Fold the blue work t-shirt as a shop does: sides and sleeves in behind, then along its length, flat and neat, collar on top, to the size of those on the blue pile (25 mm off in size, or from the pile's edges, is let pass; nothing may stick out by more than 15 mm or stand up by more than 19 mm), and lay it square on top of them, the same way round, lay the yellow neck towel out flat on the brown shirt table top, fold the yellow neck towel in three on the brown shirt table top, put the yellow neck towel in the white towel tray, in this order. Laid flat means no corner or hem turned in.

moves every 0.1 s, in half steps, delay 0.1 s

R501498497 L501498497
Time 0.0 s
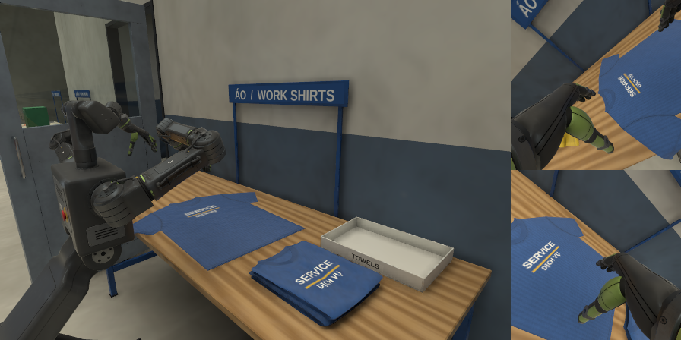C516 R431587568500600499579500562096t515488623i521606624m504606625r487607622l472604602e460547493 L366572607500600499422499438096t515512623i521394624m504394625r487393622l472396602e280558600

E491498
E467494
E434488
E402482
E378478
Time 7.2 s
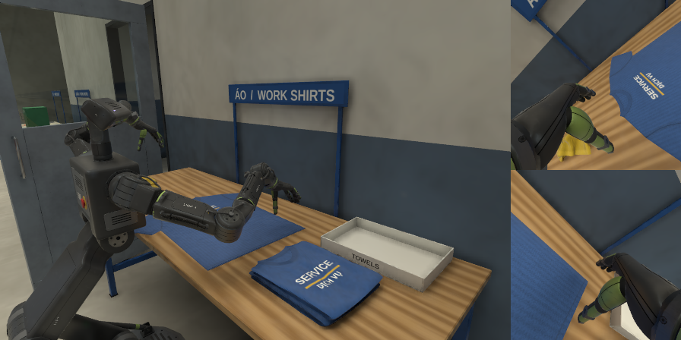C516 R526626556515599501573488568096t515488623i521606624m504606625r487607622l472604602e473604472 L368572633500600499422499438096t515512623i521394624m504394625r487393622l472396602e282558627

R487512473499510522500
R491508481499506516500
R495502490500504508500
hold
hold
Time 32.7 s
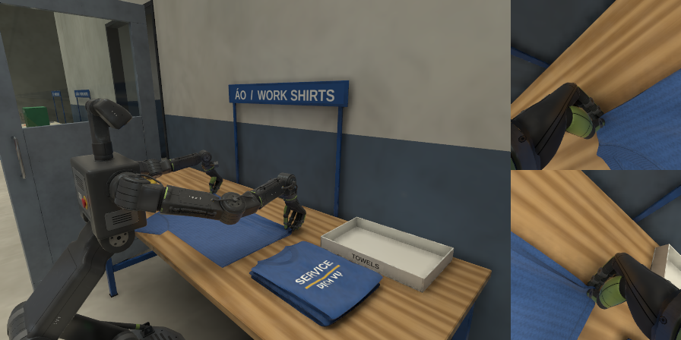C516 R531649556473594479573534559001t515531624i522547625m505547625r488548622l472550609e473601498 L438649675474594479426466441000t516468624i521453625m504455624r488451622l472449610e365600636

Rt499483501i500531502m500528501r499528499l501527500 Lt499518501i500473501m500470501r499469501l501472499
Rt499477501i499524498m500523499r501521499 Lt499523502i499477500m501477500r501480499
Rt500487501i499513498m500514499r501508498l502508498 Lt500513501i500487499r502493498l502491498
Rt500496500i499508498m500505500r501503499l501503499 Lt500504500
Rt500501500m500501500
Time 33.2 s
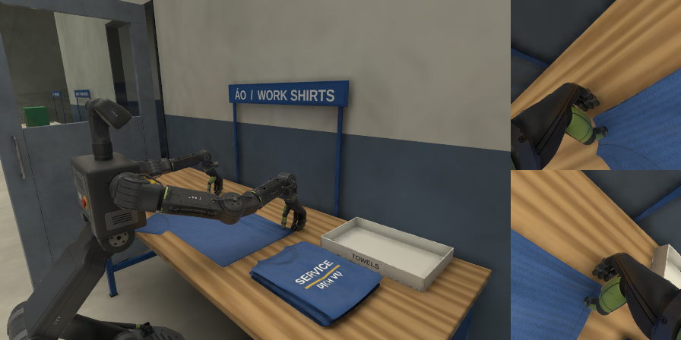C516 R531649556473594479573534559049t515514624i521578625m504578625r487578622l472579609e473601498 L437649675474594479426466441048t515485624i521423625m504422626r488421622l472420609e365600636

Rl500501500
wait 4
Ri501502501
hold
Li500499500
R498498499i501502501
R499496502501500498500 L500496500501500498500
R502494504 L503494502502500497500
R503494502501500498500i500501500 L503492502
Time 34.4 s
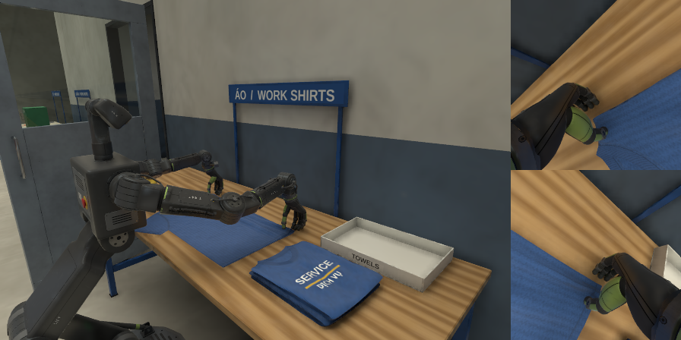C516 R532649556474594480574533559048t515515624i522580626m504578625r488579621l472581609e473601498 L438649676474594479426467441049t515485624i521421625m504422626r488421622l473420609e365600636

R503492502502500497500i499500500 L503492502502500497500
R502492501i499498499 L502492501
R500488500502500497500 L500486500502500497500
R500478500505500494500 L500476500505500494500
R498470499506500492500 L498470499506500492500
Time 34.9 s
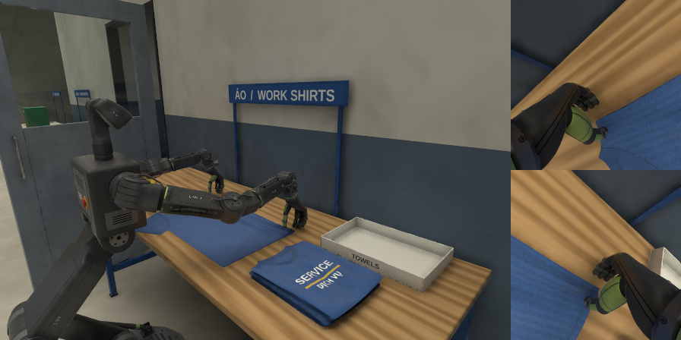C516 R533647557476595482574530560048t515515624i521579625m504578625r488579621l472581609e473600498 L439647677477595481425470441049t515485624i521421625m504422626r488421622l473420609e365600636

R497468498506500492500 L497470498506500492500
R497468498506500492500 L497470498505500494500
R498470499506500492500 L498470499505500494500e485488509
R498476499 L498474499505500494500e488490509
R497488498501500498500
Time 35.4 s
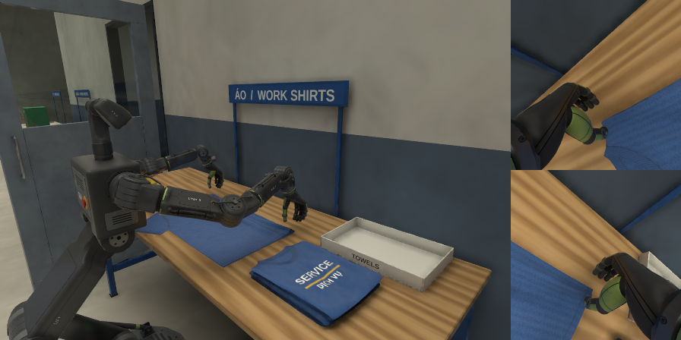C516 R533639557483598487576521561048t515515624i521578625m504578625r488579621l472581609e474601492 L439639677483598487424479439049t515485624i521421625m504422626r488421622l473420609e359599639

hold
R498498499
hold
R494496495 L494496495
R486496489501500498500 L484494488501500498500
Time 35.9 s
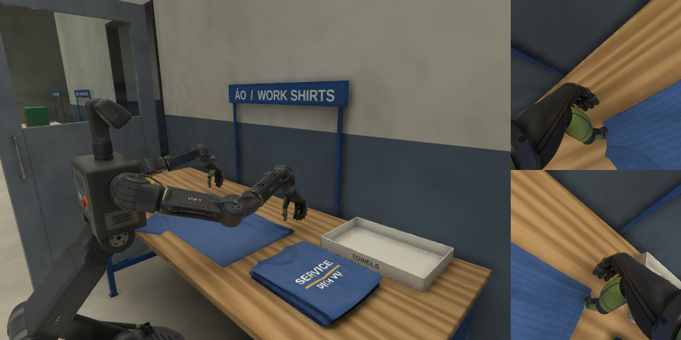C516 R533639557484598487576521561048t515515624i521578625m504578625r488579621l472581609e474601491 L439639677484598487423480439049t515485624i521421625m504422626r488421622l473420609e358599639

R472496478502500497500 L471494479502500497500
R459494465504500495500e498516435 L455494467504500495500
R448494456505500494500 L444494455504500495500
R440494450505500494500 L436494449504500495500
R437496448504500495500 L433496447505500494500
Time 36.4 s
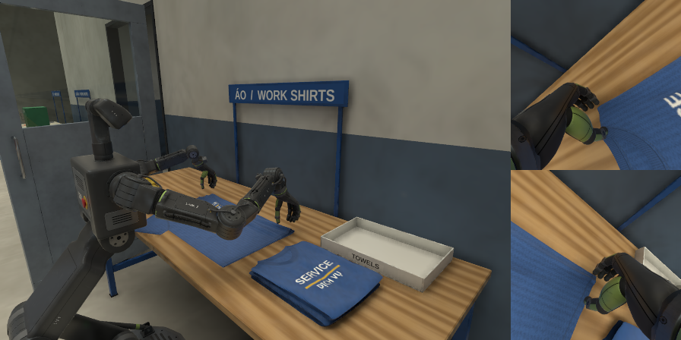C516 R523638549488599490577515562048t515515624i521579625m504578625r488579621l472581609e474605477 L429638669488599490423484438049t515485624i521421625m504422626r488421622l473419609e345603642

R437496448505500497500 L433498447505500494500
R437498448507500495500 L433498447504500495500
R437498448505500494500 L431500445504500495500
R437502448504500495500 L429502444504500495500
R437504445504500495500 L428502443504502495500
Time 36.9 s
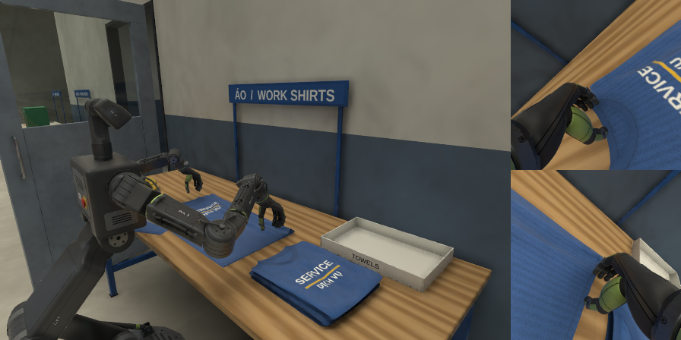C516 R507638535494600495578508562048t515515624i521578625m504578625r488579621l472581609e468606454 L410638654494600496422492438049t515485624i521421625m504422626r488421622l473420609e321605642

R437504445505500497500 L428504443504502495500
R437506448505500497500 L428508443502500494500
R440510450504500495500 L433512447502500494500
R443514453504500495500 L439514452504500495500
R450520460502500497500 L447520458
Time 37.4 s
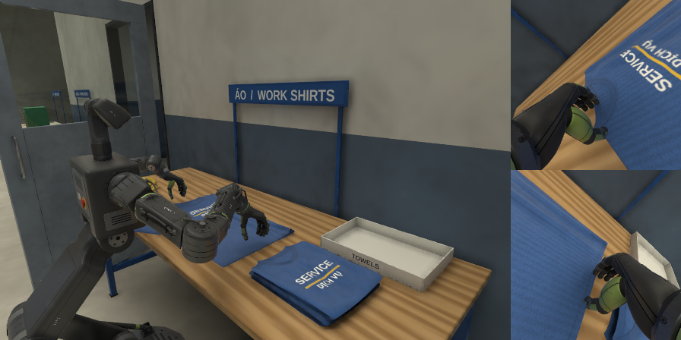C516 R490640521499600499578501562048t515515624i521579625m504578625r488579621l472581609e458596432 L392640639499600499422499438049t515485624i521421625m504422626r488421622l473419609e298597638

R461530469 L458530467501500498500
R473534479 L472536478
R484532488 L483532486
R492524494500500500500 L491524493
R497516498 L497516498
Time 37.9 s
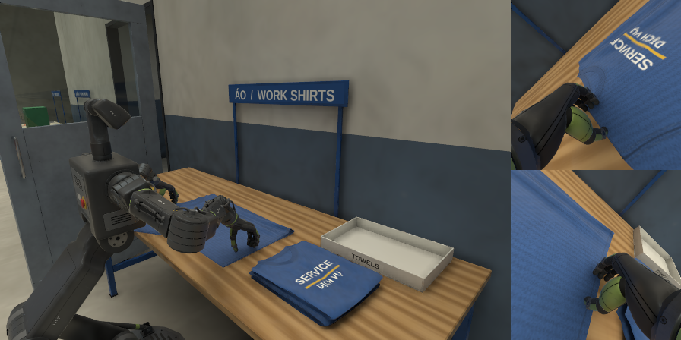C516 R482648514500600500578500562048t515515624i521578625m504578625r488579621l472581609e453585424 L383648632501600500422501438049t515485624i521421625m504422626r488421622l473419609e288588634

R498512499 L500512500
R500512500 L500512500
R500510500 L499510502
hold
R500500500
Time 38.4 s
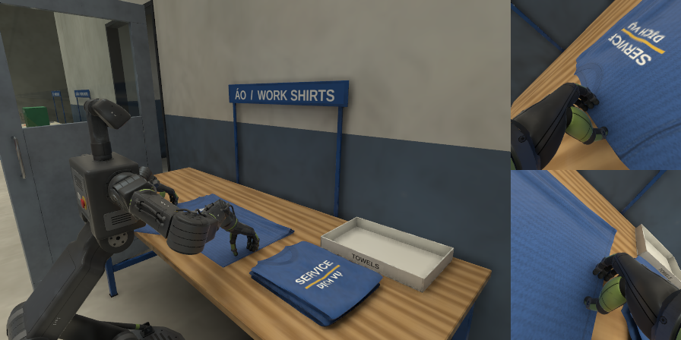C516 R481651514500600500578500562048t515515624i521578625m504578625r488579621l472581609e453586424 L383651632501600500422501438049t515485624i521421625m504422626r488421622l473419609e288589634

hold
Lm500500499
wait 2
L502500501i500501500
hold
L502500501t500499500
Rm500501501
hold
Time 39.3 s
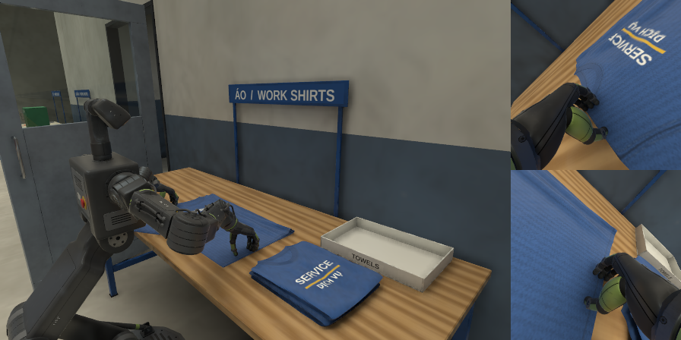C516 R481651514500600500578500562048t515515624i521579625m504578626r488579621l472581609e453586424 L383652633501600500422501438048t515485624i521422625m504422625r488421622l473419609e289590634

hold
R500502500 L500504500
R500504500t501499501 L500506500
Rm500501500 Lm500500501
R502504501 Li500499501
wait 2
R503504502t500505500i500495501m500495500r500495500l500495500 L503506502t500494501i500506500m500505500r500505500l500505500
R505504504 L505506504t500495500i500507499
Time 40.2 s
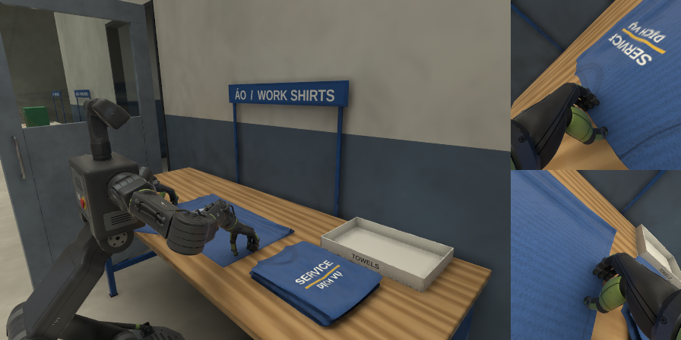C516 R482651514500600500578500562048t515516625i521579625m504578625r488579621l472581609e453587424 L383652632501600501422501438048t515485624i521422626m504422625r488421622l473419609e289590634

R506504505t500506499m500495500r500495500l500495500 L506506505t500495500i500507499m500505500r500505500l500505500
R506504505t500506500i500493500m500495500r500495500l500495500 L505506507t500495500i500506500m500505500r500506500l500505500
R508504506t500506500i500493500m500495500r500495500l500495500 L505506507t500495500m500505500r500506500l500505500
R508504506t500505500i500493500m500495500r500495500l500495500 L506506505t500495500i500505500m500505500r500506500l500505500
R506504505t500507500i500492500m500495500r500495500l500495500 L506506505t500494500i500506500m500505500r500506500l500505500
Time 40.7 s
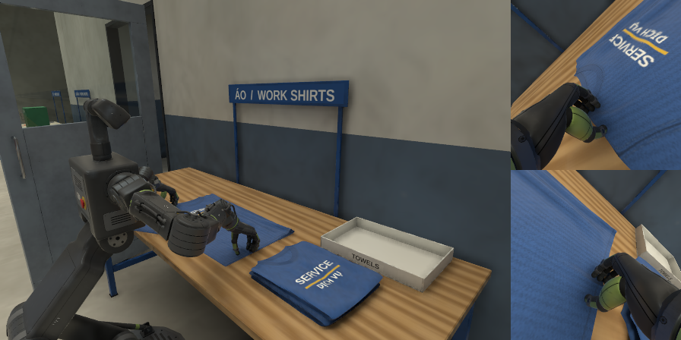C516 R483651515500600500578500562035t515520625i521570626m504571625r488571621l472572609e453588425 L384652634501600500422501438036t515481625i521431626m504430625r488430622l473428609e290591634

R506504505t500507499i500492499m500495500r500495500l500495500 L506506505t500494500i500506500m500505500r500506500l500505500
R506504505t500507499i500492499m500495500r500495500l500495500 L505506504t500493500i500505500m500505500r500506500l500505500
R506504505t500507499i500493499m500495500r500495500l500495500 L503506505t500493500i500506500m500505500r500506500l500505500
R506504505t500505500i500494500m500495500r500495500l501494500 L503506505t500493500i500506500m500505500r500506500l500505500
R506504505t500504500i500495500m500495500r500495500l501494500 L505506504t500493500i500506500m500505500r500506500l500505500
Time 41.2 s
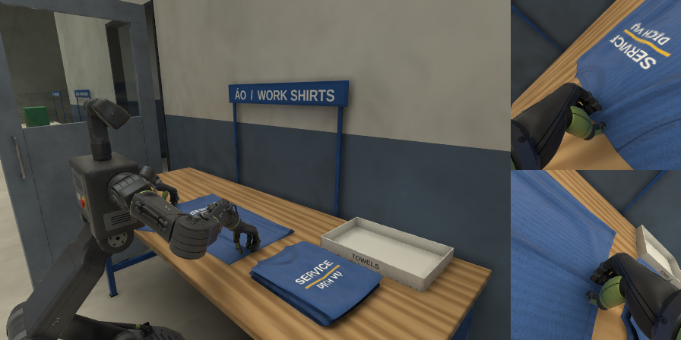C516 R484651516500600500578500562019t515527624i521560625m504563625r488564621l472565609e454590426 L385652635501600500422501438022t515475625i521438626m504438625r488439622l472435609e291593635

R506504505t500505500i500494500m500495500r500495500l500495500 L505506504t500492499i500507499m500505500r500506499l500505500
R506504505t500506500i500494500m500495500r500495500l500495500 L506506505t500492499i500507499m500505500r500506499l500505500
R506504505t500506500i500493499m500495500r500495500l500495500 L506506505t500493500i500506500m500505500r500505500l500505500
R506504505t500507500i500493499m500495500r500495500l500495500 L505506504t500494500i500505500m500505500r500504500l500505500
R506504505t500508499m500495500r500495500l500495500 L502506504i500505499m500505500r500505500l500505500
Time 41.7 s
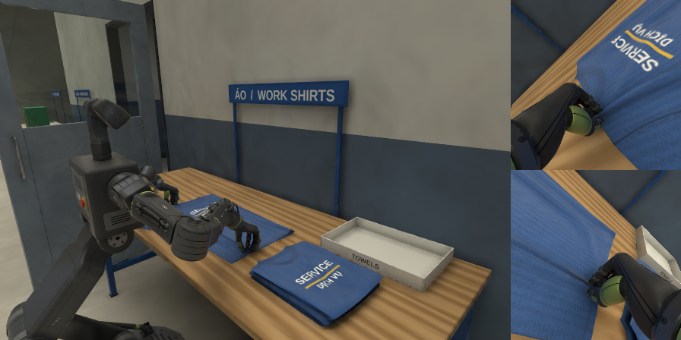C516 R485651517500600500578500562007t515531625i521552626m504555625r488556622l472556609e454592426 L387652636501600500422501438005t515466625i521448626m504445625r488448621l472443609e292594635

Rt500503499m500495500r500495500l500494500 L502508504t500497499m500506500l501505500
R503506502m500494500r500495500 L502508504i500504499m500506500l501505500
R503506502t501513496i499495498m500498498r500496500 Lt501486496i499506498m500502498
Rt502528490i498488495m500496496 Lt502470490i498512495m500504496
Rt504540482i498482491m501493495 Lt504458481i497519491m501508494
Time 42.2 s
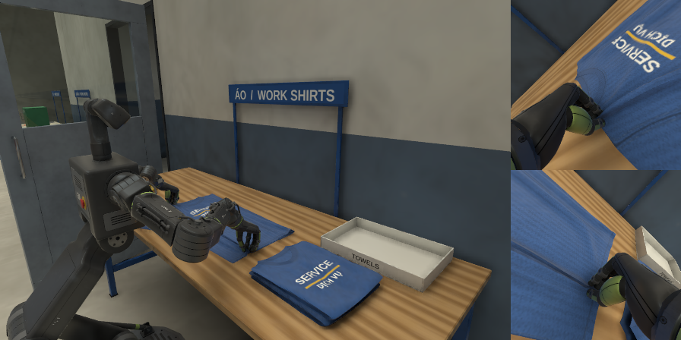C516 R486651518500600500578500562002t515531625i521548625m504549626r488548622l472549609e455593427 L388651636501600501422501438003t515468626i521451625m504451626r488453621l473451609e292595635

Rt505542479i499479489m501491495 Lt505456478i498522489m501510494
Ri500478489
hold
hold
R503496502 L502498504
R505488504 L503490505
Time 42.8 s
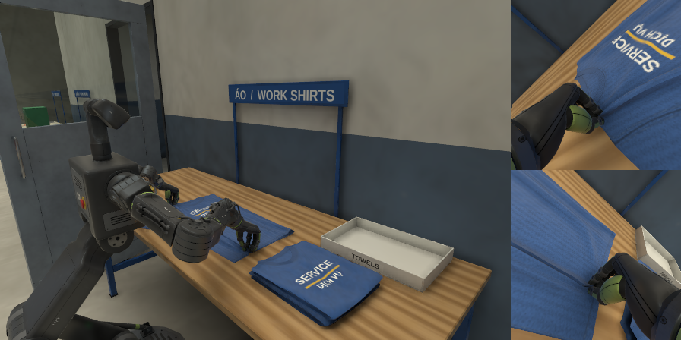C516 R486651518500600501578500562000t515536625i521551626m504549624r488547622l472549609e455593427 L387652636501600500422501438001t515465626i521449626m504449625r488453622l473451609e292595635

R512476507 L508476509m500511495
R515466510 L514464511
R520458513 L519458515e518498509
R524456519e517506521 L524456519t506457477i498524488
R528458522e519514525 L527456524m504511494
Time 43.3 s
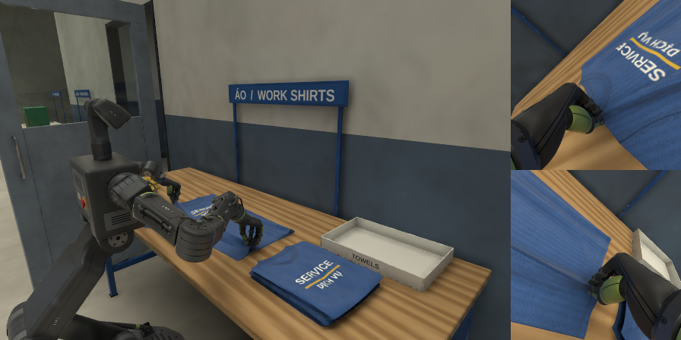C516 R489645520500600500578500562000t515536625i521551626m504549624r488547622l472549609e456594429 L390645639501600500422501438001t514465626i521449626m501449625r488453622l473451609e294595636

R531460525 L530458526
R533462526 L533460526m502512494
R535460527 L535462527
R535460527 L535462530
R536462526 L535462530
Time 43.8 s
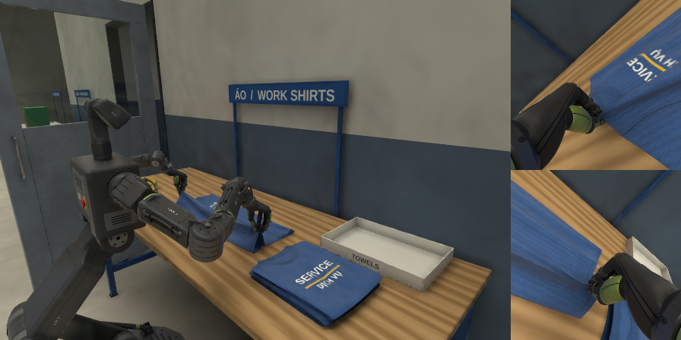C516 R498634527500600500578500562000t515536625i521551626m504549624r488547622l472549609e462599438 L399634646500600500422500438001t515465626i521449626m502449626r488453622l473451609e304598640

R535462527 L535462527t506456478
R535460527 L535462527
R533460526 L533460526
R530460524 L531460525t506456477i497524488
R530460524 L530458524
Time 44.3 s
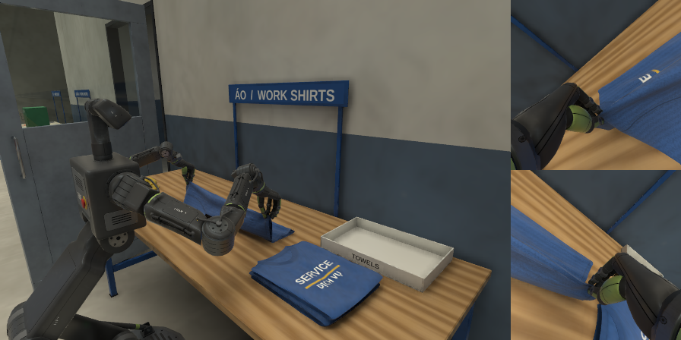C516 R508624535500600500578500562000t515536625i521551626m504549624r488547622l472549609e468602451 L409624654500600500422500438001t515465626i521449626m501449626r488453622l473451609e316600643

R531458525 L529458525
R533458523 L530460526
R531458522 L530460526
R530460524 L531460525
R530460524 L531458525
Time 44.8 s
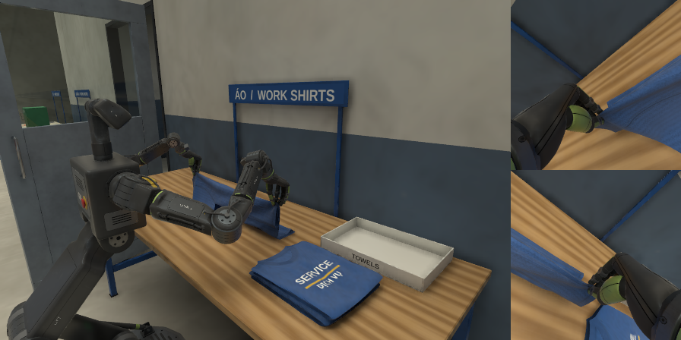C516 R517613541500600500578500562000t515536625i521551626m504549624r488547622l472549609e473599463 L418614661500600500422500438001t515465626i522449626m501449626r488453622l473451609e329598644

R530460524 L531460525
R531458525 L529460525
R531458525 L529460525500500497500
R530460524 L530460524
R527464521 L528462522
